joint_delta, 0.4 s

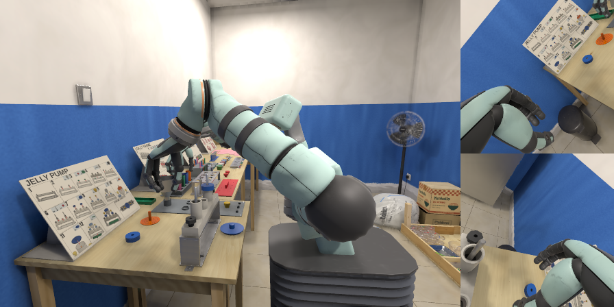R joints 120 39 -57 91 116 -94 60, 519 75 258, 0 0 -100, 63 77 0, 59, tips 12 4 105, 18 75 105, 3 75 105. L joints 110 117 -52 112 141 -104 56, 438 391 307, 0 0 -100, -100 9 0, 20, tips 12 -23 104, 17 -56 106, 3 -55 105. Torso joints 119. Base. Camera 227 862 467, 15 -97 -18, -99 -15 -2

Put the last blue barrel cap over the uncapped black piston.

R499513503517503500507499t500499500i501500500m500500500 L505499510510506488518499t500500500m500499500 B539557502
